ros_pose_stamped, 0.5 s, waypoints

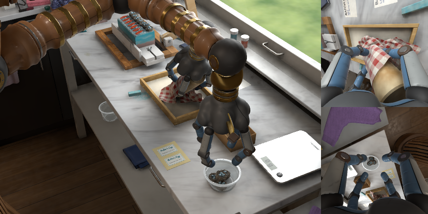R 590 -470 203, 0 1 -100, -39 92 0, 68, tips 0 -44 179, 44 0 179, 0 43 179, -44 0 179. L 732 -8 99, 1 45 -89, 71 -63 -31, 60, tips 0 40 179, 38 2 177, -2 -39 178, -41 -1 179. Base. Camera 134 -1141 965, 32 73 -61, 90 -43 -4
right_pose: {position: {x: 0.5904, y: -0.4695, z: 0.2029}, orientation: {x: -0.201, y: 0.980, z: 0.002, w: 0.002}}
right_gripper: {position: 0.0678}
right_thumb: {thumb_x: 0.0000, thumb_y: -0.0440, thumb_z: 0.1793}
right_index: {index_x: 0.0440, index_y: -0.0003, index_z: 0.1786}
right_middle: {middle_x: 0.0001, middle_y: 0.0434, middle_z: 0.1793}
right_ring: {ring_x: -0.0435, ring_y: 0.0000, ring_z: 0.1788}
left_pose: {position: {x: 0.7324, y: -0.0076, z: 0.0986}, orientation: {x: -0.897, y: -0.376, z: -0.094, w: 0.212}}
left_gripper: {position: 0.0598}
left_thumb: {thumb_x: 0.0000, thumb_y: 0.0405, thumb_z: 0.1786}
left_index: {index_x: 0.0376, index_y: 0.0023, index_z: 0.1771}
left_middle: {middle_x: -0.0022, middle_y: -0.0389, middle_z: 0.1776}
left_ring: {ring_x: -0.0410, ring_y: -0.0015, ring_z: 0.1790}
base: {forward: 0.0000, left: 0.0000, turn_left: 0.000}

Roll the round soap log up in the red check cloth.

right_pose: {position: {x: 0.5906, y: -0.4694, z: 0.2031}, orientation: {x: -0.201, y: 0.980, z: 0.002, w: 0.002}}
right_gripper: {position: 0.0675}
right_thumb: {thumb_x: 0.0000, thumb_y: -0.0438, thumb_z: 0.1787}
right_index: {index_x: 0.0441, index_y: -0.0004, index_z: 0.1785}
right_middle: {middle_x: 0.0002, middle_y: 0.0436, middle_z: 0.1793}
right_ring: {ring_x: -0.0431, ring_y: 0.0001, ring_z: 0.1788}
left_pose: {position: {x: 0.7322, y: 0.0160, z: 0.0805}, orientation: {x: -0.886, y: -0.373, z: -0.111, w: 0.251}}
left_gripper: {position: 0.0448}
left_thumb: {thumb_x: 0.0000, thumb_y: 0.0382, thumb_z: 0.1775}
left_index: {index_x: 0.0360, index_y: 0.0003, index_z: 0.1772}
left_middle: {middle_x: 0.0000, middle_y: -0.0361, middle_z: 0.1767}
left_ring: {ring_x: -0.0354, ring_y: 0.0004, ring_z: 0.1770}
